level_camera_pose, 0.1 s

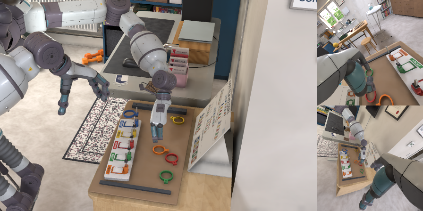R -216 706 1081, 0 100 0, 75 0 67, 119, tips 21 -14 152, 30 130 154, 6 130 155. L 27 1091 1401, -1 100 -5, 4 5 100, 12, tips 24 -35 134, 26 -81 135, 9 -54 93. Camera 1230, 2 55 84, 100 -3 0
R446677520500600500575500567119t500500500i500500500m500500500 L507773600499600495504505600012t500500500i500500500m500500500

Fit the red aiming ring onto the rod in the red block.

L508771600499600495508505600012t500500501
